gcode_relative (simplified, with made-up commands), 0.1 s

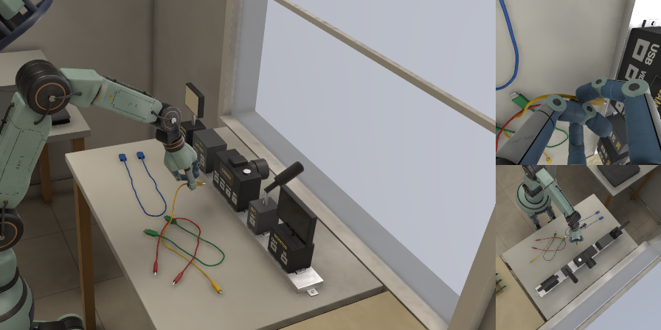R 517 78 68, 34 -4 -94, 86 -40 33, 14, tips 0 28 100, 8 1 127, -9 1 127. Base. Camera 25 -1316 1071, 37 77 -53, 92 -37 10

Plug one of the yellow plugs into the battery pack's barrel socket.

G91 G1 X-1.1 Y27.2 Z-1.6 A-0.7 B0.0 C4.5 S0.0
